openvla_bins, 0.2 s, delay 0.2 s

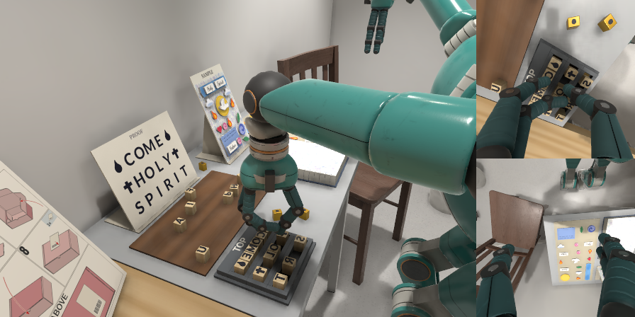R 391 -326 954, 4 88 47, -47 44 -77, 126, tips 0 -75 146, 12 74 147, -12 74 147. L 52 119 586, 4 87 48, 100 -1 -5, 6, tips 0 20 146, 12 -16 147, -12 11 130. Base. Camera 1223, -4 -88 -47

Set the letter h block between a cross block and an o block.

128 128 128 128 128 128 255 128 128 128 128 128 128 128 128 128 117 113 158 129 119 123 12 128 128 128 128 128 128 128 128 128 128 128 128
